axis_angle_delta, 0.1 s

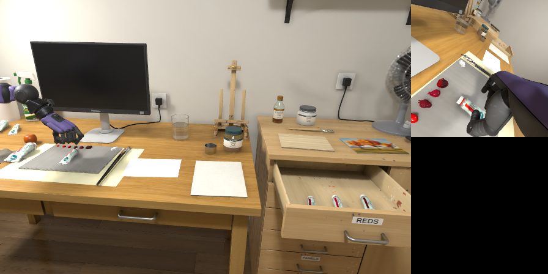R 323 393 123, 0 5 -100, 100 -4 0, 22, tips 16 19 106, 17 77 105, 6 37 87, -9 31 78, -18 32 70. Base. Camera 936 -510 545, -8 93 -37, 100 9 2

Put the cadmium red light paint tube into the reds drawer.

position: -0.1 0.0 -2.2; gripper: 2.2; thumb: 0.0 0.0 0.0; index: 0.0 0.0 0.0; middle: -0.1 0.0 0.0; ring: 0.0 0.0 -0.1; little: 0.1 0.0 0.1
